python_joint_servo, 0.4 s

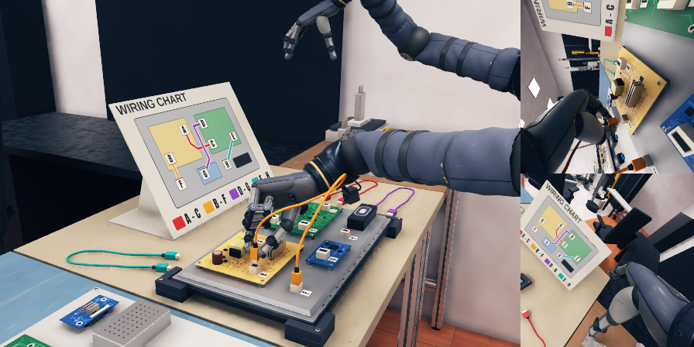R joints 102 32 -63 86 -112 101 -134, 606 -165 340, 0 0 -100, 100 0 0, 96, tips 15 -12 123, 21 106 124, 4 106 125, -13 107 122, -28 104 102. L joints 87 67 -99 113 22 -74 32, 577 421 87, 20 73 -65, -97 24 -3, 2, tips 17 -34 124, 16 -57 126, 7 -45 63, -10 -43 56, -22 -42 51. Torso joints 638. Camera 383 1068 425, 26 -91 -31, -96 -28 0
right.servo_j([1.775, 0.566, -1.094, 1.495, -1.963, 1.755, -2.339])
right.gripper.move(0.096)
right.move_thumb(0.015, -0.012, 0.123)
right.move_index(0.021, 0.106, 0.124)
right.move_middle(0.004, 0.106, 0.125)
right.move_ring(-0.013, 0.107, 0.122)
right.move_little(-0.028, 0.104, 0.102)
left.servo_j([1.519, 1.174, -1.737, 1.980, 0.390, -1.288, 0.560])
left.gripper.move(0.002)
left.move_thumb(0.017, -0.034, 0.124)
left.move_index(0.016, -0.057, 0.126)
left.move_middle(0.007, -0.045, 0.063)
left.move_ring(-0.010, -0.043, 0.056)
left.move_little(-0.022, -0.042, 0.051)
torso.move(0.638)

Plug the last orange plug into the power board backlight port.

left.servo_j([1.511, 1.195, -1.740, 1.982, 0.387, -1.225, 0.530])
left.gripper.move(0.000)
left.move_thumb(0.017, -0.044, 0.121)
left.move_index(0.018, -0.046, 0.122)
left.move_middle(0.007, -0.044, 0.063)
left.move_little(-0.021, -0.041, 0.052)
